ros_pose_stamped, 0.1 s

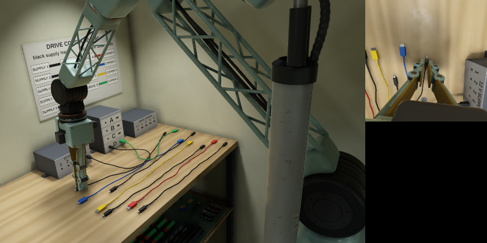R 713 397 26, -2 7 -100, 98 21 0, 10. Base. Camera -292 537 613, 81 -46 -37, -51 -86 -5
pose: {position: {x: 0.7125, y: 0.3968, z: 0.0257}, orientation: {x: -0.629, y: -0.777, z: -0.020, w: 0.028}}
gripper: {position: 0.0098}
base: {forward: 0.0000, left: 0.0000, turn_left: 0.000}

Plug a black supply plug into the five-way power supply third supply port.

pose: {position: {x: 0.7138, y: 0.3929, z: 0.0417}, orientation: {x: -0.643, y: -0.765, z: -0.021, w: 0.028}}
gripper: {position: 0.0004}
base: {forward: 0.0001, left: 0.0000, turn_left: 0.000}
